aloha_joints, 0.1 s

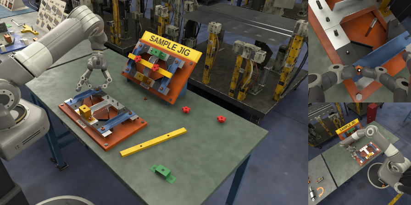R joints 15 66 45 78 -78 108 -128, 564 63 67, -48 -25 -84, -64 76 14, 9, tips 0 -19 158, 30 97 175, 0 14 161, -30 97 175. Torso joints 839. Base. Camera -243 -761 812, 69 40 -60, 50 -86 1
[0.264, 1.155, 0.788, 1.369, -1.366, 1.885, -2.233, 0.06, 0.000, -0.019, 0.158, 0.030, 0.097, 0.175, 0.000, 0.014, 0.161, -0.030, 0.097, 0.175, 0.839, 0.000, 0.000, 0.000]

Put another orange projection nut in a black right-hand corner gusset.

[0.265, 1.155, 0.788, 1.370, -1.366, 1.883, -2.231, 0.00, 0.000, -0.016, 0.157, 0.030, 0.097, 0.175, 0.000, 0.010, 0.159, -0.030, 0.097, 0.175, 0.839, 0.000, 0.000, 0.000]
